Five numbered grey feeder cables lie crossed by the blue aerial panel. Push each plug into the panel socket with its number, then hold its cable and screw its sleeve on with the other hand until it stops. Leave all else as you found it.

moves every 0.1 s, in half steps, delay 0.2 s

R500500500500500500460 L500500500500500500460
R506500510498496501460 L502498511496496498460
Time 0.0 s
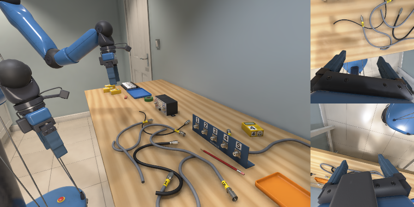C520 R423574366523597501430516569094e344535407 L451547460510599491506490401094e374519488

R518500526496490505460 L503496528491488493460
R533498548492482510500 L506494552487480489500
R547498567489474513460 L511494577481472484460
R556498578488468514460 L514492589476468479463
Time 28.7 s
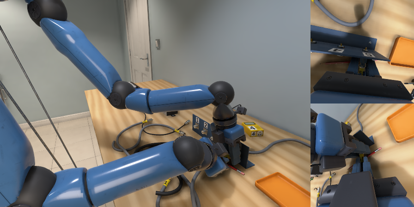C520 R549594374559554560534551421011e437564317 L558599376521598496539488409024e469545403

L496472512
L491494520
L492522514
L498536504
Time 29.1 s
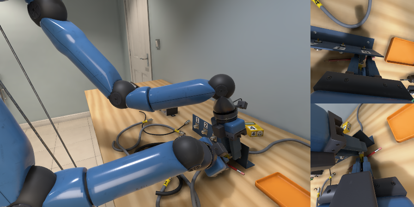C520 R549594374559554560533551421011e437564317 L557593377522598496539488409024e469545403

L502528492
L506508482
L504480488
L500462500
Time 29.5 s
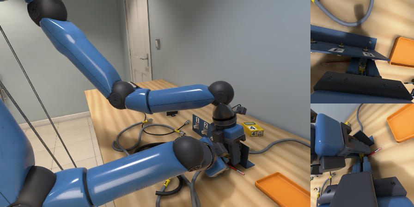C520 R549594374559554560534551421011e437564317 L558598376521598496539488409024e468545403

L499470505
L496488509
L496498509
hold
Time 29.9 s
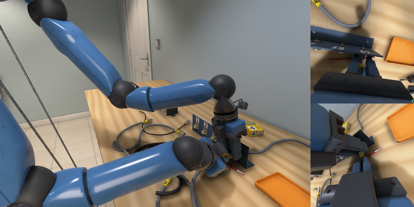C520 R549594374559554560533551421011e437564317 L558593376521598496539488409024e469544402

hold
hold
L496500505
L495504510
L497520507
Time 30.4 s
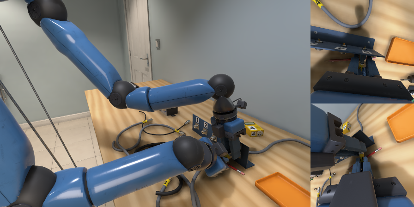C520 R549594374559554560533551421011e437564317 L557593377521598496539488409024e469545403

L498536501
L504532491
L507510484
L505480490
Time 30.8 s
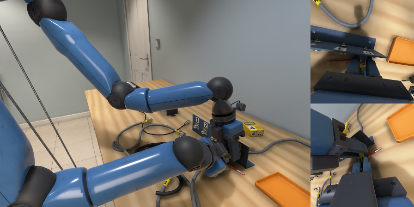C520 R549594374559554560534551421011e437564317 L557596377522597495539487409025e468546403

L500464500500502500500
L497470507
L496486509
hold
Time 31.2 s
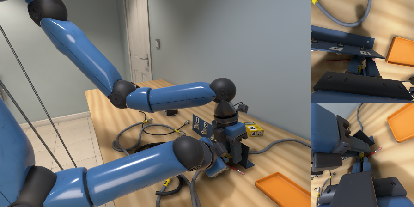C520 R549594374559554560533551421011e437565317 L558595376521598496539488409025e469544402

L498502504
hold
hold
L500502500
